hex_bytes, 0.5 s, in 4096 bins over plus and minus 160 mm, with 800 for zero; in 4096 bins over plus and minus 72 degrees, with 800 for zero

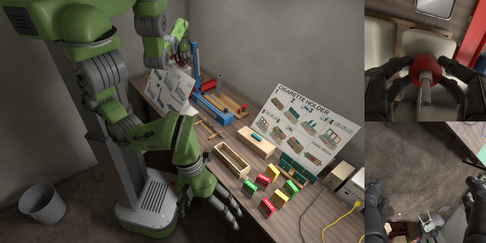R 61 538 216, 30 90 -30, 85 -40 -35, 126, tips 18 -74 147, 18 74 147, -18 74 147, -18 -74 147. L -12 710 1372, 0 100 0, 72 0 -70, 39, tips 19 27 146, 18 -27 147, -18 -28 147, -18 28 147. Base. Camera 898, -1 69 72, 100 1 0

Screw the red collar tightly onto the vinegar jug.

8008008008008008000008008008008008008008008008008008008007FB8037FD7FC8041A497D7F38478018007AA8028007B4802800849801800800800
